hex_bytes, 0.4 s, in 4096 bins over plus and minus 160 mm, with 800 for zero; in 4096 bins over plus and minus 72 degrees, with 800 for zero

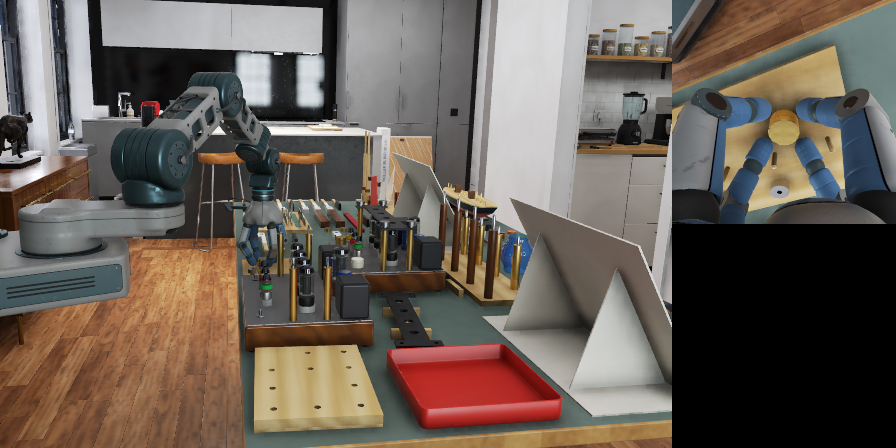R -185 437 1590, 0 100 0, 83 0 55, 41, tips 0 -30 157, 30 0 158, 0 30 157, -30 0 158. Base. Camera 470, 0 21 98, 100 -2 0

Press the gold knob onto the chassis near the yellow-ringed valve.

800800800800800800D6180086F80177880080180079D7F7868800801800800800
